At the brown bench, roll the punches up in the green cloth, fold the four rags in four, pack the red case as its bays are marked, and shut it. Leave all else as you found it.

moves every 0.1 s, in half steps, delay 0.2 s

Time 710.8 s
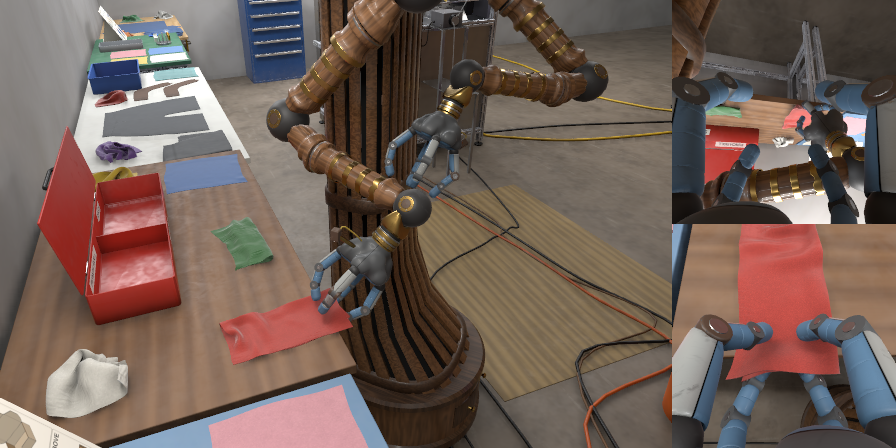C531 R490678467435572476524549584044t500469679i533500679m500533679r469500679e466601555 L543636535453582467588541475099t500560679i560500679m500441679r440500679e670596600

R501500503t500505500i495500500m500494500r505500500
R501500503t500505500i495500500m500494500r505500500
Rt500505500i495500500m500494500r505500500
R501500503501500498500t500505500i495500500m500494500r505500500
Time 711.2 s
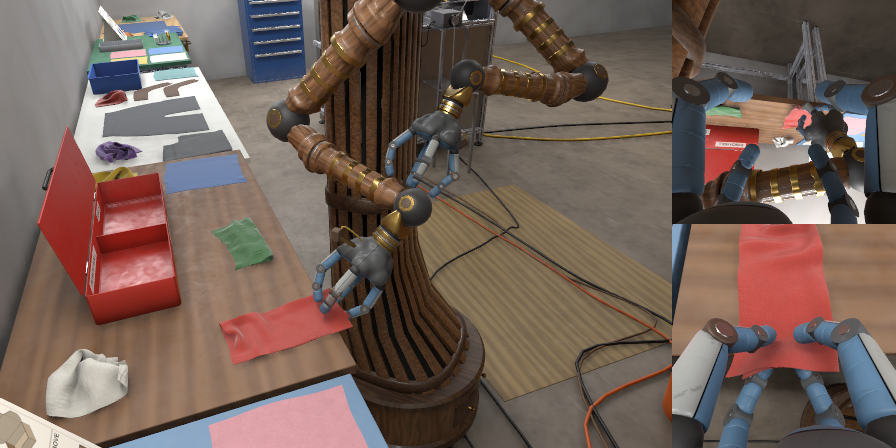C531 R491678467435572476524549584032t500475679i528500679m500526679r474500679e466602555 L543636535453582467588541475099t500560679i560500679m500441679r440500679e670596600

Rt500505500i495500500m500495500r506500500
R500500504t500505500i495500500m500494499r506500500
R500502504501500498500t500504500i495500500r506500500
Rt500505500i494500500m500494500r506500500
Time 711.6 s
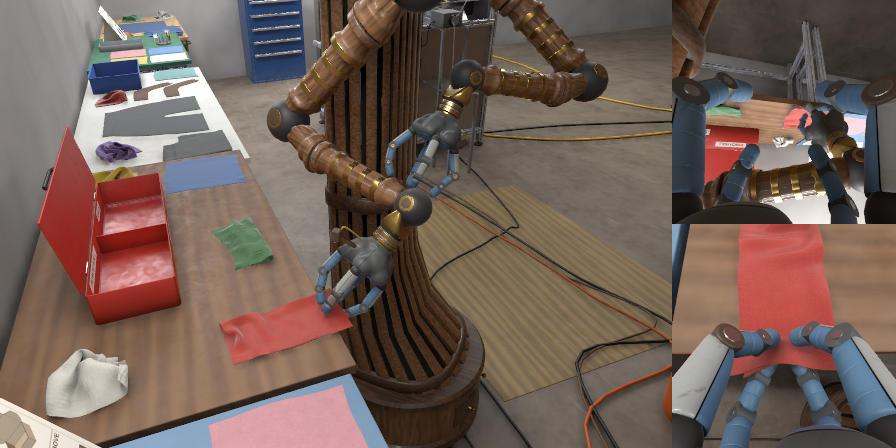C531 R491679467436573477524548584019t500481679i522500679m500520680r480500679e466602555 L543636535453582467588541475099t500560679i560500679m500441679r440500679e670596600

R499500502i494500500m500496500
Rt500505500i494500500m500495500r506500499
R501500503501500498500t500506499i493500499m500494499r508499499
Rt500507499i493500499m501493499
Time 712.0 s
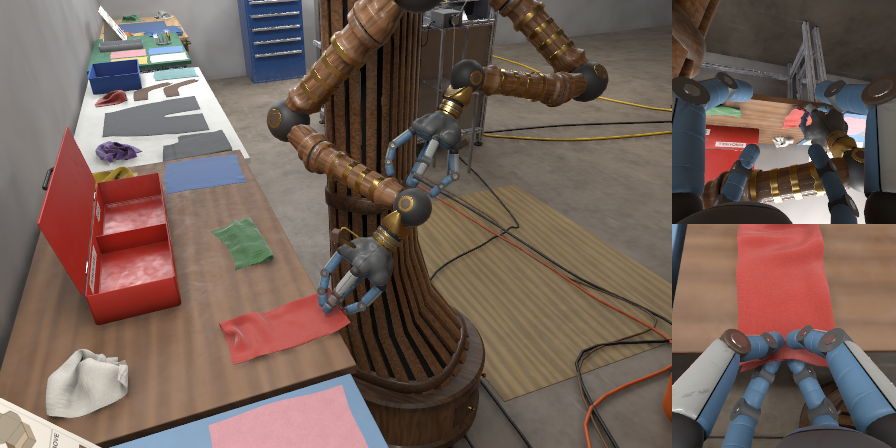C531 R491679467436574477525548584009t500486680i516500680m500514680r485501680e466602555 L543636535453582467588541475099t500560679i560500679m500441679r440500679e670596600

Ri492500499m501491500r504499498
Rt500503498i490501500m501491500
Ri488501499m501496497
Rt500508496i487502494m501488494r511498495
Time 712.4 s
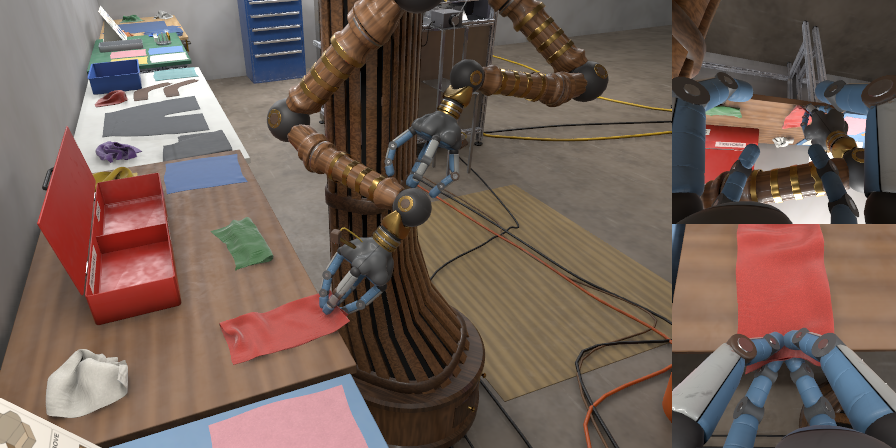C531 R491680467437574477525547584005t500488681i514499682m499513682r486502682e466602555 L543636535453582467588541475099t500560679i560500679m500441679r440500679e670596600

R499500502t500513494i483502488m502481489r518498491
Rt500517491i478502483m502474485r524498486
Rt500517490i476502483m502474484r525498485
hold
